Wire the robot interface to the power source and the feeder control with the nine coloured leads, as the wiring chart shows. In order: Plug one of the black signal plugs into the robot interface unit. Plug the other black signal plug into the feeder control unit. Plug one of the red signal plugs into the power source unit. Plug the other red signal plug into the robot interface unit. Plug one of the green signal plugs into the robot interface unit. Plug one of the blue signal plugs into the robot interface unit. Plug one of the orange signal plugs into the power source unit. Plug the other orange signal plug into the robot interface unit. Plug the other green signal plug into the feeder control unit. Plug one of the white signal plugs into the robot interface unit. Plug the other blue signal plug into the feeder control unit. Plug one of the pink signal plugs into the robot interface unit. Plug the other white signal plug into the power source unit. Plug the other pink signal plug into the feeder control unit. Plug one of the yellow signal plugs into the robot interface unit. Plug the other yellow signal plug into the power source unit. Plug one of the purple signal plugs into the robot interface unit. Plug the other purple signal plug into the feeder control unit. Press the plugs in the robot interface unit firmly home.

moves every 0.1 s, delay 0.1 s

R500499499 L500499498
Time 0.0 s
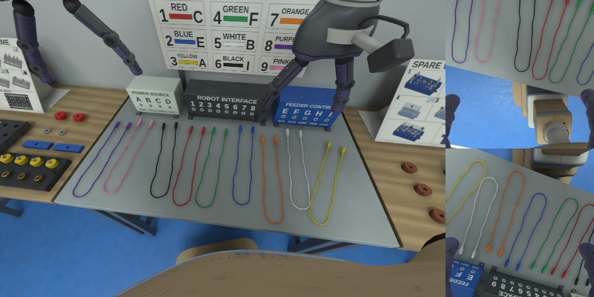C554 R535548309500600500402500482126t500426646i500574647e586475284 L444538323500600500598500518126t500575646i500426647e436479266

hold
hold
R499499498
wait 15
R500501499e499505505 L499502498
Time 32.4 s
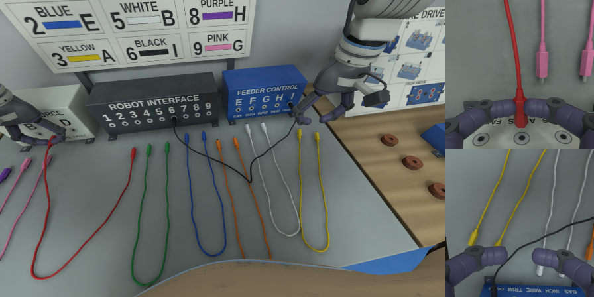C554 R555570323500600500402500482022t500480630i500519630e601490294 L382594326500600500402500482005t500512629i500490630e389509272

hold
L501498498
hold
hold
L501498499
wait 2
L500498501
L500498505
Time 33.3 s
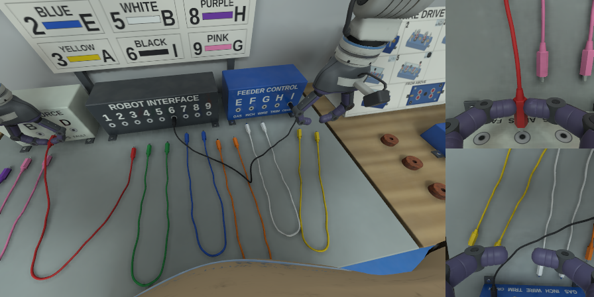C554 R555570323500600500402500482022t500480630i500519630e601490294 L382593326500600500402500482005t500512629i500490630e389509272

L499498508
L499499509
L498499509
L499498510
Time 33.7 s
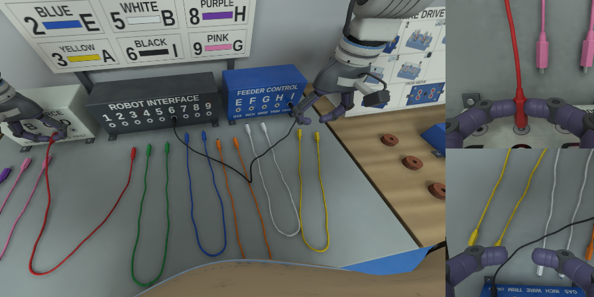C554 R555570323500600500402500482022t500480630i500519630e600490294 L381593329501600500402500481005t500512629i500490630e392511275

L499498509
L500498506
hold
hold
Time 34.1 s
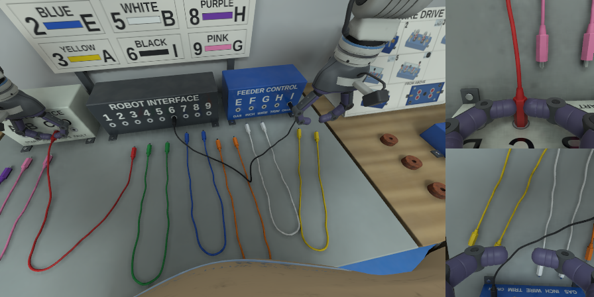C553 R554570323500600500402500481022t500480630i500519630e600490294 L381594331500600500402500481005t500512629i500490630e394512278

L501497501t500491494i500515491
L501497499t500500501i500501500
Lt500502500i500498500
L502496498t500504500i500496500
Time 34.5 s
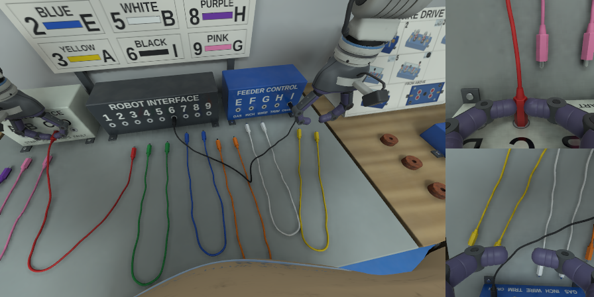C554 R554570323500600500402500482022t500480630i500519630e600490294 L381593331500600500402500482006t500512630i500489631e394512277

L503486493t500508500i500491500
L507475487t500508500
L521475485t500504500i500495500
L536484485t500500499
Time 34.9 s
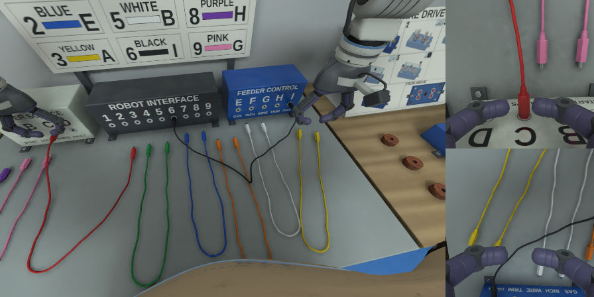C554 R555570323500600500402500482022t500480630i500519630e601490293 L383587328500600501402500481022t500521630i500482631e392508274

L547492489t500499500
L550497493
L552499495499501500500
L552499495e518493509
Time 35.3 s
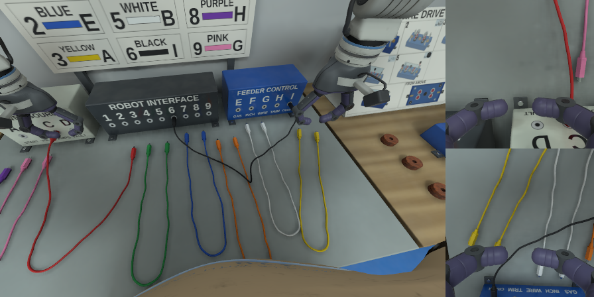C554 R555570323500600500402500482022t500480630i500519630e600490294 L402584324500600501402500482023t500520630i500481631e392503271

L551499494e519493509
L551499494e520495510
L550500495
L547502495
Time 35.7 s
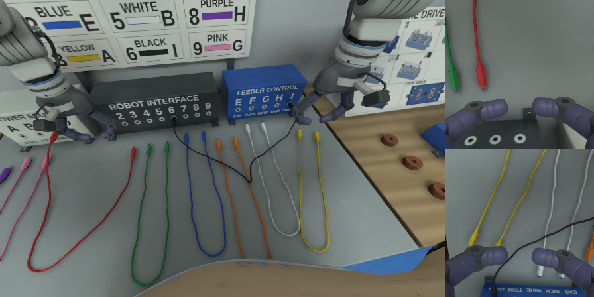C554 R554570323500600500402500482022t500480630i500519630e600490294 L423584323499600500402499482023t500520630i500481631e399501274

L534512496
L519520497
L508516498
hold
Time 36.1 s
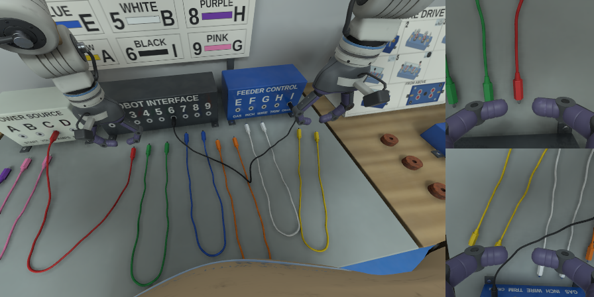C554 R554570323500600500402500481022t500480630i500519630e600490294 L435590321499600500402499482023t500520630i500481631e405503279

hold
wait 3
L499499499
hold
L499499499
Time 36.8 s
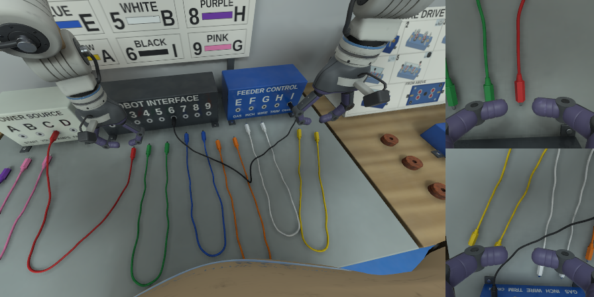C554 R554570323500600500402500482022t500480630i500519630e600490294 L436591322500600500402500482023t500520630i500481631e405504279

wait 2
L500512499
L500525499
L500527499
L500520498
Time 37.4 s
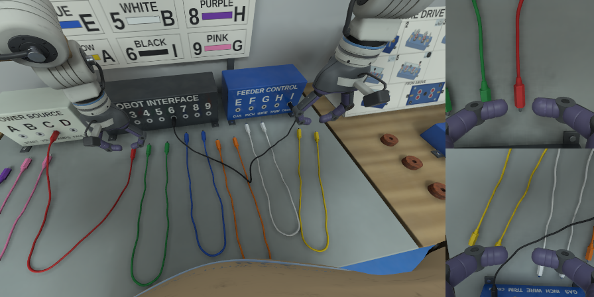C554 R554570323500600500402500481022t500480630i500519630e600490294 L436596322500600500402500482023t500520630i500481631e404507281

L500510498
hold
hold
hold
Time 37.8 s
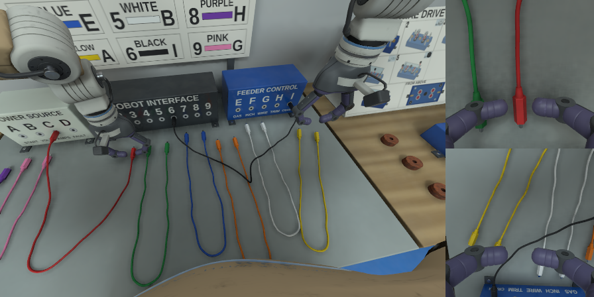C554 R554570323500600500402500481022t500480630i500519630e600490294 L436602322500600500402500483023t500520630i500481631e404511282

L498499499t500495500i500505500
L497499498
L496500498i500505500
L496501498t500497500i500505500
L497502498t500497500i500501500
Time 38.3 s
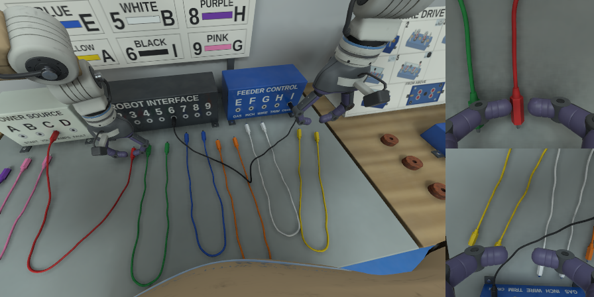C554 R554570323500600500402500482022t500480630i500519630e600490294 L435602321500600500402500482014t500515630i500485631e403511282

L499502499t500497500i500499500
L500501499t500497500
Lt500496500
L500500498t500501499i500502499
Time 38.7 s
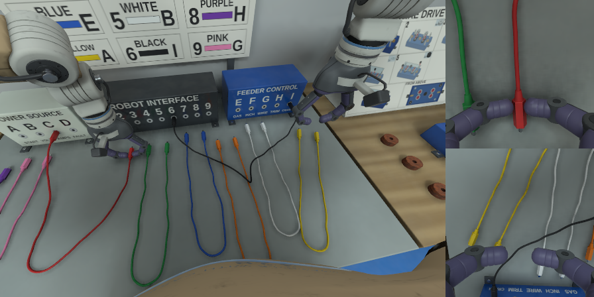C554 R554570323500600500402500482022t500480630i500519630e600490294 L434603321500600500402500482010t500512630i500486631e403512282

Lt500500499i500506498
Li500507497
Lt500498499i500505498
hold
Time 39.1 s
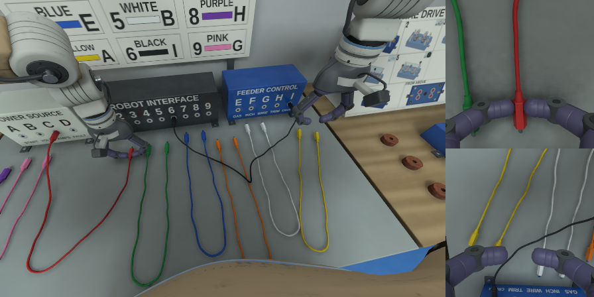C554 R554570323500600500402500482022t500480630i500519630e600490294 L434603321500600500402500482008t500512629i500487630e402512282

Lt500497499
L500496499
L500483499
L498469499
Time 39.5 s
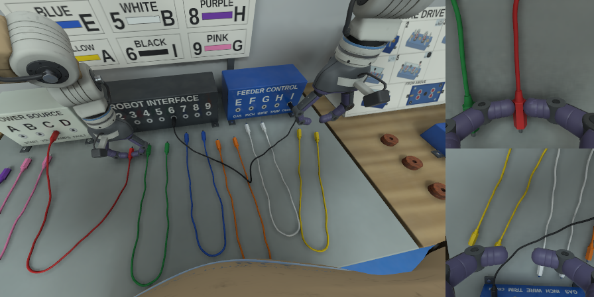C554 R554570323500600500402500482022t500480630i500519630e600490294 L434603321500600500402500482007t500512629i500488630e403512282

L488462500t500497498i500505498e498477488
L477466502t500496498i500506498
L468483511500499500500i500507497
L466503520t500495497i500508496
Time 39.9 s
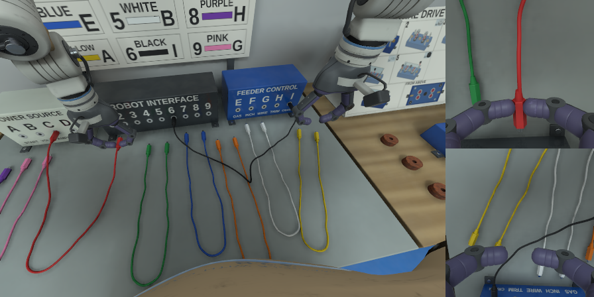C554 R554570323500600500402500481022t500480630i500519630e600490294 L429590322500600500402500483007t500511629i500488630e401504277

L476511524t500494497i500509496
L488510522i500510495
L497505513
Lt500492496i500512494
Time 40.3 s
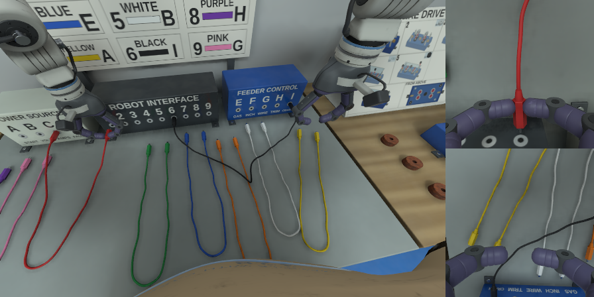C554 R555570323500600500402500482022t500480630i500519630e600490293 L420593331500600499402500482006t500511630i500488631e403507280

hold
Lt500491494i500513492
Lt500491494i500515491
hold
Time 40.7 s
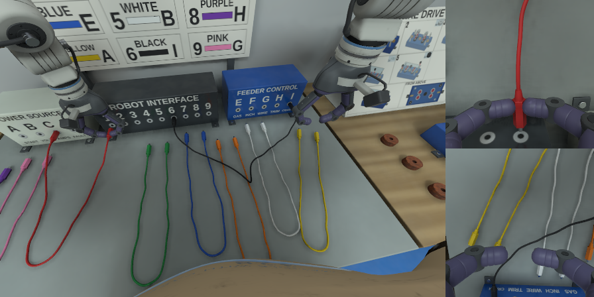C554 R555570323500600500402500482022t500480630i500519630e600490294 L419593332500600500402500482006t500511630i500488631e404508281

L501499498t500490493i500516490
hold
Lt500489493i500518489
hold
Lt500488492i500519488
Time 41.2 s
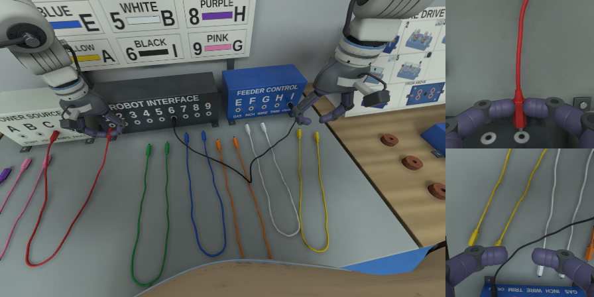C554 R555570323500600500402500482022t500480630i500519630e600490294 L419593332500600500402500482006t500511630i500488631e404508281

hold
L500499500t500487491i500520487
L499500503i500521486
L498500505t500486490i500522485
L498499508
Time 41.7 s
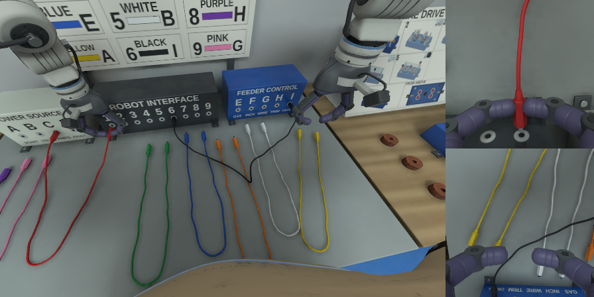C554 R555570323500600500402500482022t500480630i500519630e600490294 L419594333500600500402500482006t500511630i500488631e405508282

L498498509t500485489i500523484
L498499510
L498499510t500484489i500524483
hold
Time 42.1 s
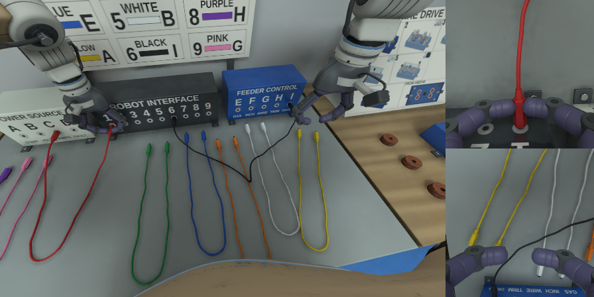C553 R554570323500600500402500481022t500480630i500519630e600490294 L418594337500600500402500482005t500511630i500488631e408510284

Lt500483488i500525482
Li500526481
hold
L499499502t500491494i500515491
L500499500t500499500i500501500
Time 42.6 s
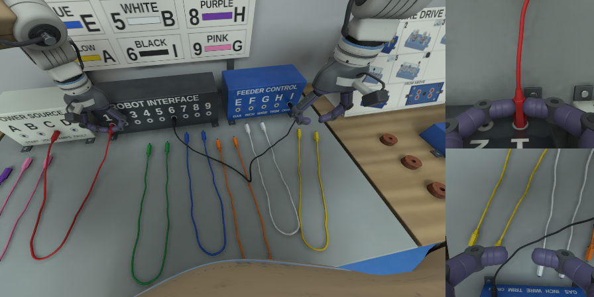C553 R554570323500600500402500481022t500480630i500519630e600490295 L418594338500600500402500482005t500511630i500489631e409510285

L500499499t500502500i500498500
Lt500504500i500496500
L502491494t500509500i500492500
L504476487t500509500i500492500
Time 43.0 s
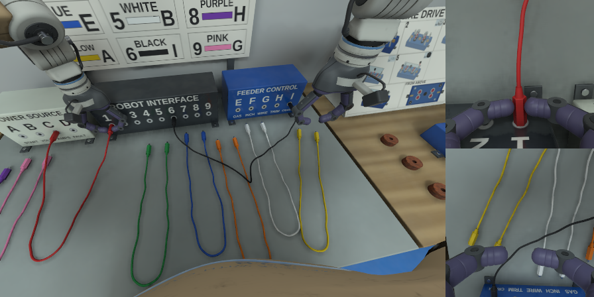C554 R554570323500600500402500482022t500480630i500519630e600490294 L418593337500600500402500482011t500514630i500486631e409510284

L516471481t500505500i500496500
L534481478500501500500t500501500
L548492479t500499500e512491500
L554497481499501499500e521491503
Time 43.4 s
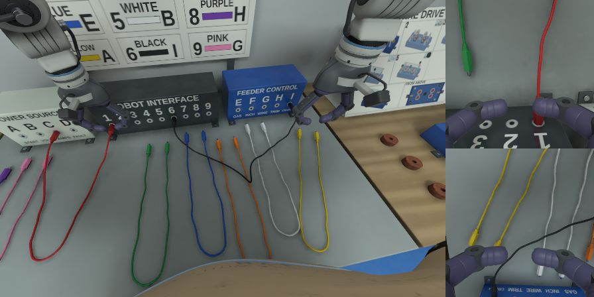C554 R555570323500600500402500482022t500480630i500519630e601490294 L428585330499600501402500483023t500521630i500481631e407503280

L546506484499501499500e521496505
L533518488
L518520492500501499500
L507511496
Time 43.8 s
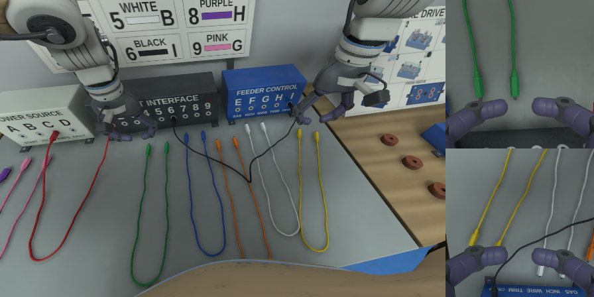C554 R554570323500600500402500481022t500480630i500519630e600490294 L445589325499600500401500484022t500520630i500481631e413501282

hold
hold
hold
hold
hold
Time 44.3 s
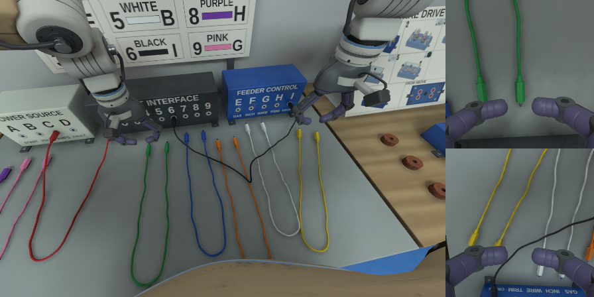C554 R554570323500600500402500482022t500480630i500519630e600490293 L446591324500600500401500484022t500520630i500481631e413503282

L498499499
hold
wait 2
L500514499
L501528499500501500500
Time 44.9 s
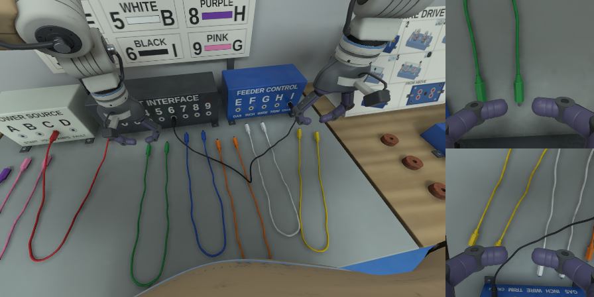C554 R554570323500600500402500482022t500480630i500519630e600490293 L446591324500600500401500484022t500520630i500481631e413503282

L501530499
L500523499
L499513498
hold
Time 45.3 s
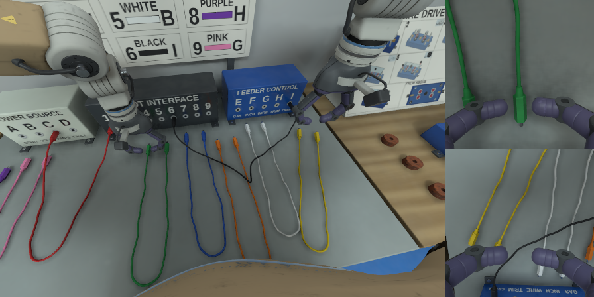C554 R554570323500600500402500482022t500480630i500519630e600490293 L446602324500600500401500485022t500520630i500481631e413510286

L500499499
hold
Lt500495500i500505500
hold
Li500505500
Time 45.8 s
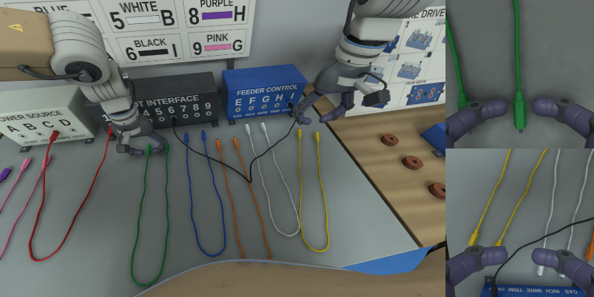C554 R554570323500600500402500482022t500480630i500519630e600490293 L446603324500600500401500485020t500519630i500482631e413511286

Lt500497500i500505500
Lt500497500i500505500
Lt500497500i500506500
Lt500498498i500506497
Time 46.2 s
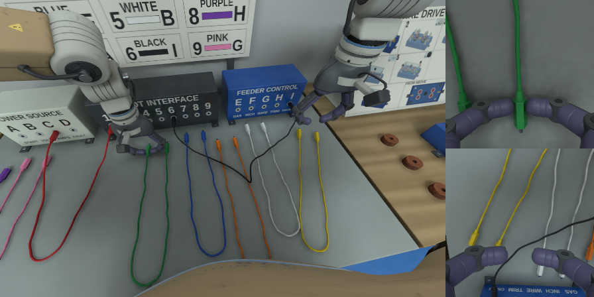C554 R554570323500600500402500482022t500480630i500519630e600490293 L446603324500600500401500485010t500514631i500487632e413511286

Lt500491493i500516489
Lt500489491i500518486
Lt500493495i500512492
L500497499t500490495i500515492
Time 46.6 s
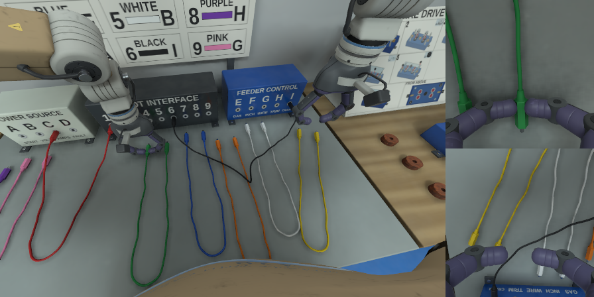C554 R554570323500600500402500482022t500480630i500519630e600490293 L446603324500600500401500485006t500513629i500490630e413511286

L500487499i500516491
L500476499t500489494
L501466501500499500500t500489493i500518489
L503464505500498500500
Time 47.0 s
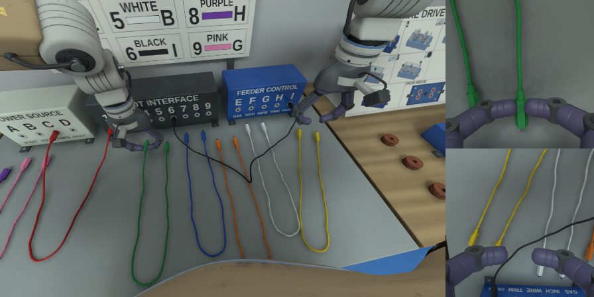C554 R554570323500600500402500481022t500480630i500519630e600490293 L446597325500600500401500485006t500512630i500490630e413508285

L502481517500498500500t500488492i500519487e522493503
L500501528500498500500e528507510
L498509528t500487492i500520486
L497507520t500486491i500521485
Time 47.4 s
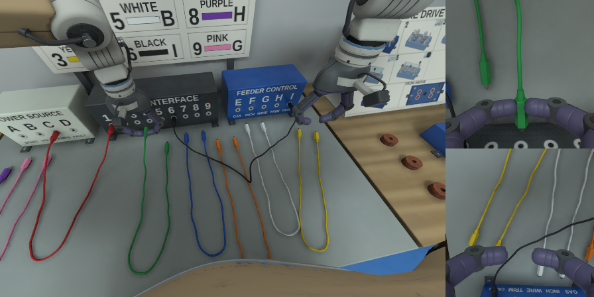C554 R554570323500600500402500482022t500480630i500519630e600490294 L447592333500600500402500482006t500512630i500490630e420505285

L498502509
Lt500485490i500522484
Li500523483
hold
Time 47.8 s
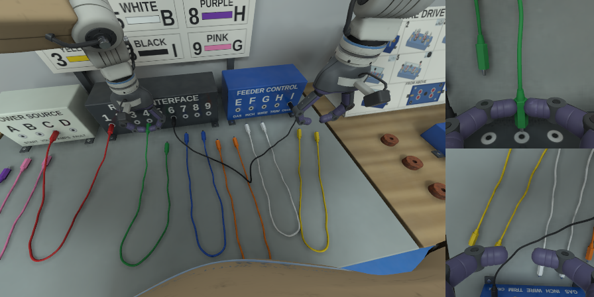C554 R554570323500600500402500482022t500480630i500519630e600490293 L447593337500600500402500482005t500512630i500490630e424508287

L499499499t500484489i500524482
L499500501
L499500504t500483488i500525480
L498500507
L498500508i500527479
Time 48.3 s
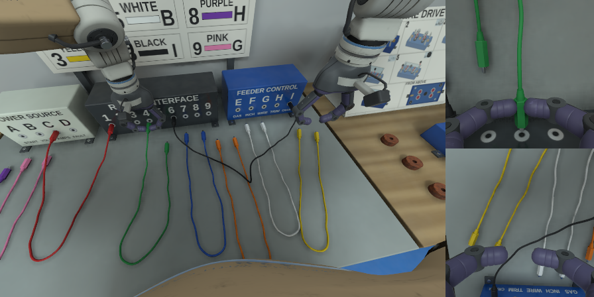C554 R554570323500600500402500482022t500480630i500519630e600490293 L446593338500600500402500482005t500512630i500490631e425509287

L498500509
L497499510
L497498508
hold
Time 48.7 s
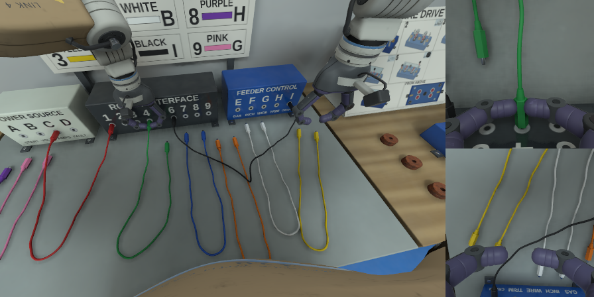C553 R554570323500600500402500481022t500480630i500519630e600490294 L446593342500600500402500482005t500512630i500490631e429511289

hold
hold
L498499501t500491494i500515491
L499499499t500499500i500501500
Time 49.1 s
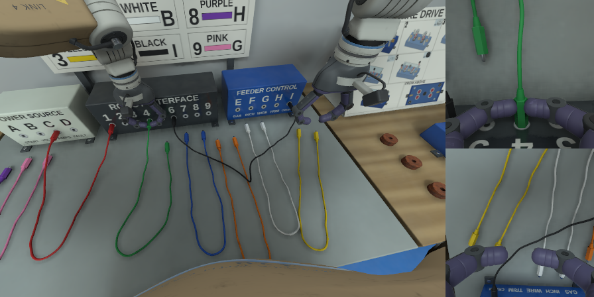C553 R554570323500600500402500482022t500480630i500519630e600490294 L446593343500600500402500482005t500512630i500490631e430511290

Lt500502500i500498500
L499497498t500504500i500496500
L500488494t500508500i500491500
L500478488499499500500t500508500i500491500
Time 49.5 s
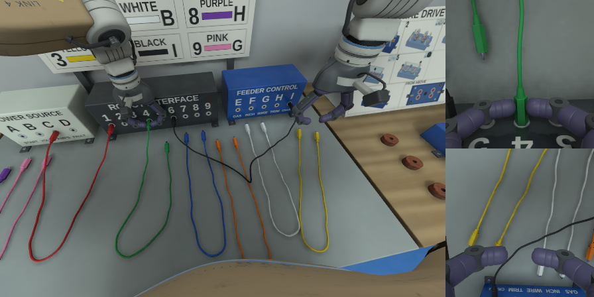C554 R554570323500600500402500482022t500480630i500519630e600490294 L446593342500600500402500482011t500515630i500487631e429511288

L497476476499494500500t500503500i500495500
L495482466500490500500
L492489464500490500500
L492495469500494500500
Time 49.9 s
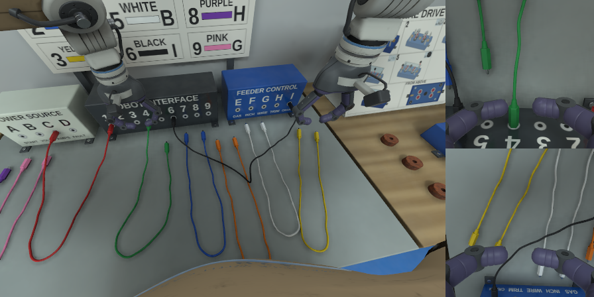C554 R554570323500600500402500481022t500480630i500519630e600490293 L445585332500600501404500473023t500520630i500481631e421503284

L495498482499497500500
L498499492
hold
hold
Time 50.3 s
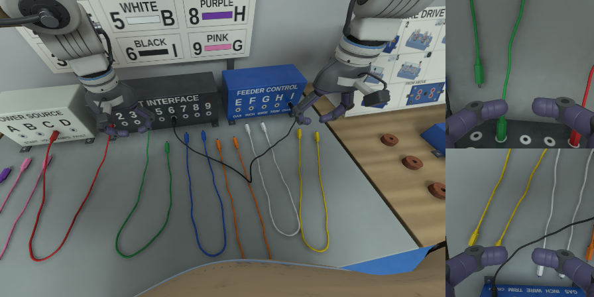C554 R554570323500600500402500482022t500480630i500519630e600490294 L443584326500600501405500469022t500520630i500481631e413502281

hold
hold
L500500498
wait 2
L499499498
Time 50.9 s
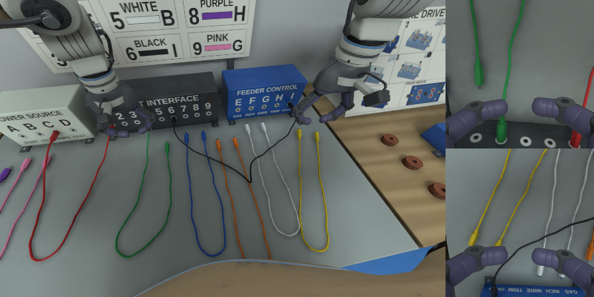C554 R554570323500600500402500482022t500480630i500519630e600490293 L444584326500600500405500469022t500520630i500481631e413502282

hold
hold
B500496495
B500488481
